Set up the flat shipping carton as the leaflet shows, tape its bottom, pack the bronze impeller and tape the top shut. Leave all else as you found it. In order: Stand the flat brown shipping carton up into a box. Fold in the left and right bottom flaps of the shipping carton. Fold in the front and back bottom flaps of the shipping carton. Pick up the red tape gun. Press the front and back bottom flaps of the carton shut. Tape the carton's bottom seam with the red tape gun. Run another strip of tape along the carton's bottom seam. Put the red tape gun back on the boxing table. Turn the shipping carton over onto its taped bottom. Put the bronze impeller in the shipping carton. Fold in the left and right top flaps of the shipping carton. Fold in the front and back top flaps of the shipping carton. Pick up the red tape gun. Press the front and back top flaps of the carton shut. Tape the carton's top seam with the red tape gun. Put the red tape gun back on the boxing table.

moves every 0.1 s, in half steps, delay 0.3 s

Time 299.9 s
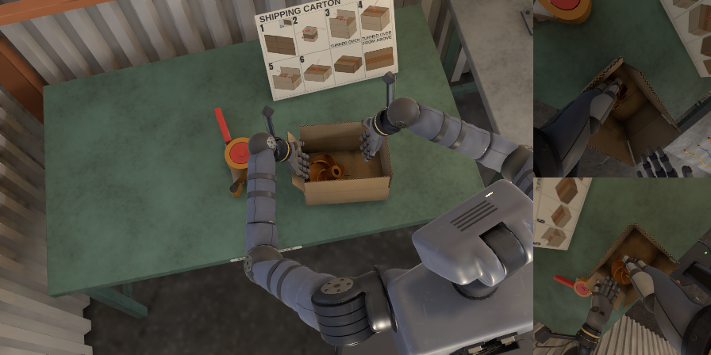C567 R512843418408539501539591515029t556604574i527643597m504654602r483645598l460623585e615827385 L499869420595530509531406488030t555396574i527356597m505347602r483357599l460377585e462832331

L500488500r500499499
L503494500499500502500
L502496501r500499498
Lr500498497
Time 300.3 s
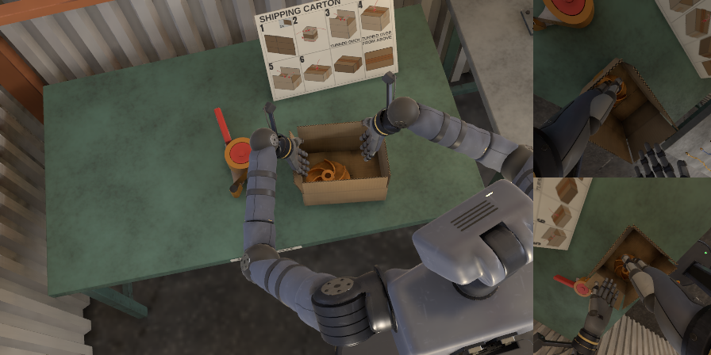C567 R512843418408539501539591515029t556604574i527643597m504654602r483645598l460623585e615827385 L499865420594533509534407488030t555396574i527356597m504347602r482355598l460377585e460830331

hold
hold
hold
Lr500497497
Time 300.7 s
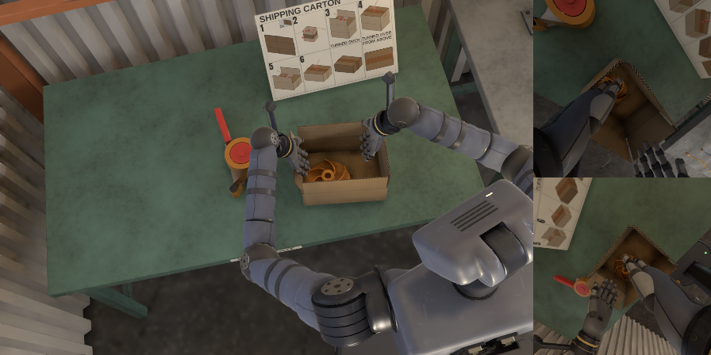C567 R512843418408539501539591515029t556604574i527643597m504654602r483645598l460623585e615827385 L500865420594534509535407489030t555396574i527356597m504347602r483357601l460377585e460830331

R501500498
Lr500497497
Lr499498497
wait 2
Lr500499498
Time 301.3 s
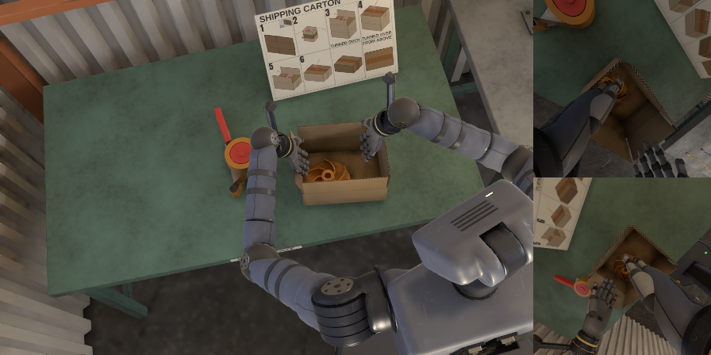C567 R512843418408539501539591515029t556604574i527643597m504654602r483645598l460623585e616827385 L500865420594534509535407489030t555396574i527356597m504347602r483355597l460377585e460830331

Rt511491505i499495506m500497503r500497502 Lr500499498
Rt523466521i499486514m501489510r501475517l501490509 Lr500499498
Rt513436539i498471523m502475518r504425517l507456519
Rt478414545i498470520m502466517r507403481l516424498
Rt443419532m501466513r506425454l516431469
